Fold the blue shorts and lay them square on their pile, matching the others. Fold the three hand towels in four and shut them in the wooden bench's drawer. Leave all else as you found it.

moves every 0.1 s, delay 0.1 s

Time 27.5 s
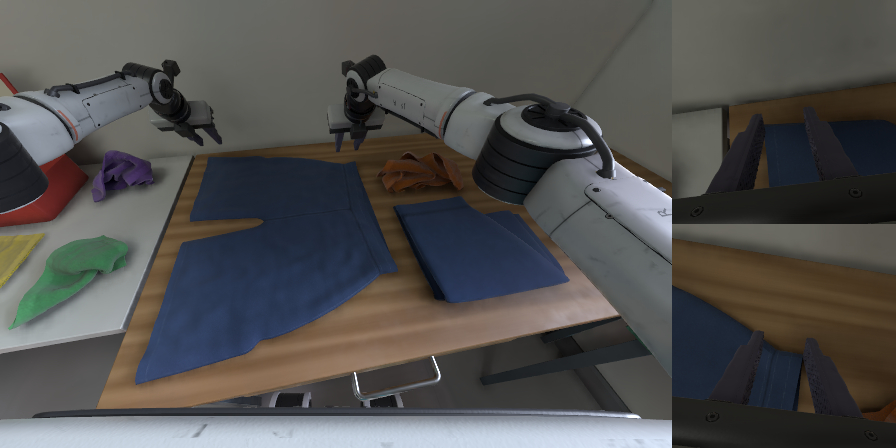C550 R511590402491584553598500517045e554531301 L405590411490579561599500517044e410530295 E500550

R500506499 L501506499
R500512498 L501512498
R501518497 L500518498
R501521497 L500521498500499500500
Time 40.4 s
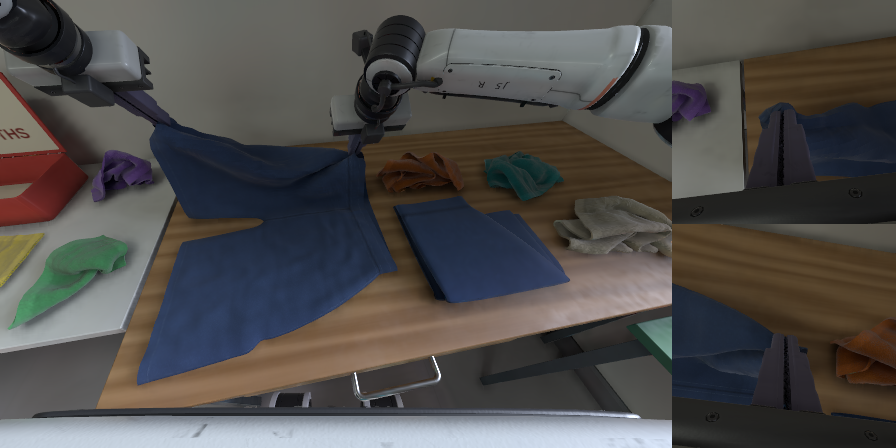C550 R513570367489580559598500518003e588514295 L419546355490576564599499517002e376507257 E500550

R503490485502500500500 L504484475501500501500
R502490485502500501500 L504483476501500500500
R502491485502500501500 L504483477501500500500
R502493488502500500500 L503487481
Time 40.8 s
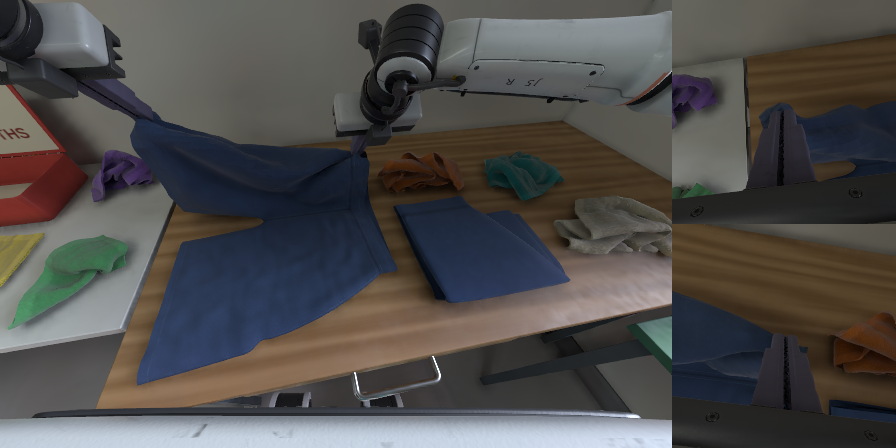C549 R514566360488578562598501518003e592511292 L420539344489575565599500517002e374507252 E500550

R502494493 L502491487
R501497497 L501495494500500500500
R500500499500500500500
hold
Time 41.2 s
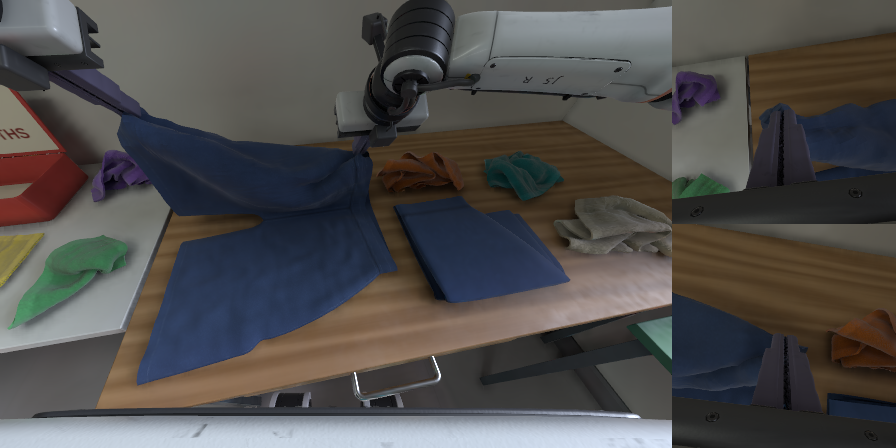C549 R514564358489577563598500518003e593510292 L421536341489575566599500517002e373507250 E500550

hold
hold
hold
L501500501 B499500500
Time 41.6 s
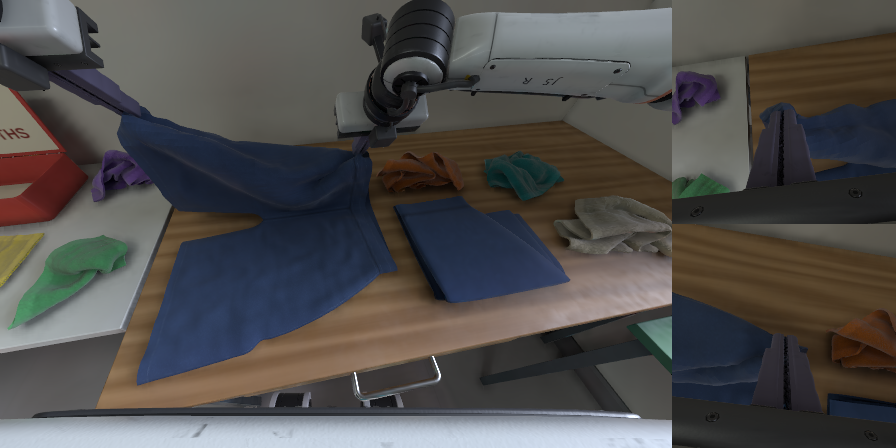C550 R514564358489577563598500518003e593510292 L421536341489575566599500517002e373507250 E500550

R501500501 L501500502 B498500501
R501499503 L501500503 B497500501
R501499505 L501500505 B496500502
R501500506 L501500507 B494500502
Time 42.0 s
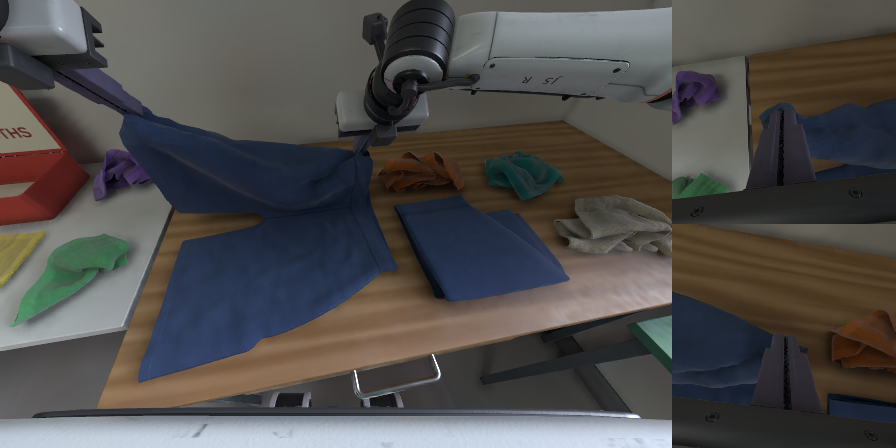C550 R515564359489577562598500517003e593511292 L422537342489575565599500517002e374506251 E500550

R502500506500501500500 L501499508 B493500503
R502500507 L502499509501501500500 B492500503
R502500509 L503500510 B491500504
R504500510501501500500 L503500512500501500500e505494506 B490500505
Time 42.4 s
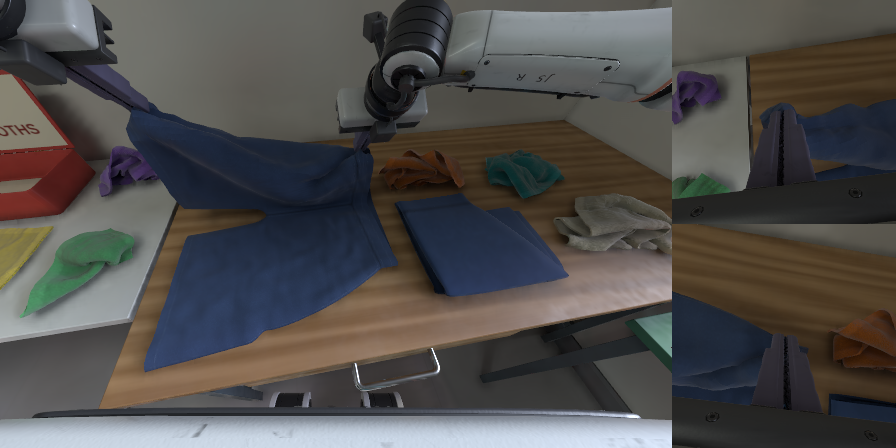C550 R515564363489577562599500517003e592511292 L422537346490574566599500516002e375505254 E500550

R504499511 L503499513e506493507 B489500505
R505499512 L504499514e506494508 B488500505
R505500512500501500500 L505500515500501500500 B487500505
R506500513 L505499517 B486500506
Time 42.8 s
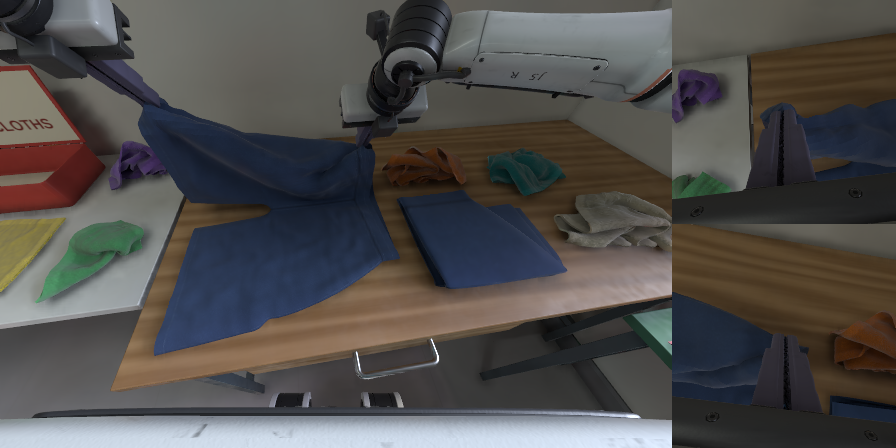C550 R518564368490577563599500515003e592512293 L424537353490575566599500515002e378503257 E500550

R506500514500501500500 L505499517501501500500 B485500506
R506500515 L505499518501502500500 B485500506
R506500515500501500500 L506500519 B484500507
R507500515500502500500 L506500519500501500500 B484500507
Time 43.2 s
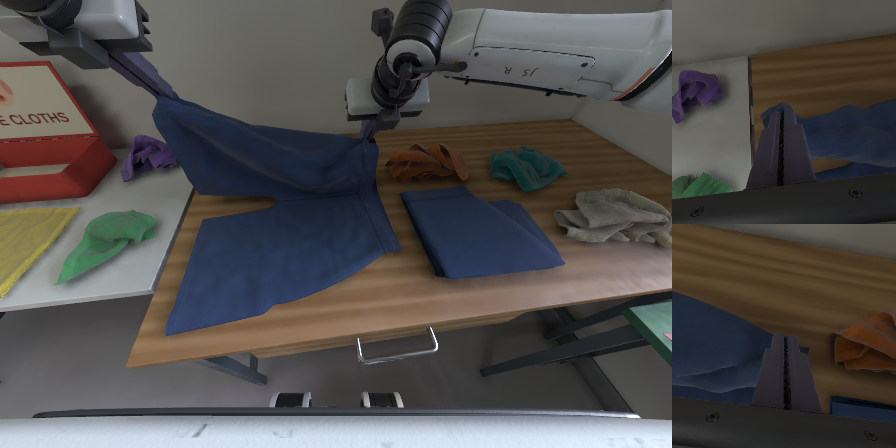C550 R520565374491577563599500514003e591513293 L427537361492575566599500513002e382502263 E500550

R507499515 L506499519 B484500507
R508499515501501500500 L507500520500501500500 B483500507
R508500516501501500500 L508500521500502500500e512495512 B483500507
R508499516501502500500 L508499520501502500500 B483499507
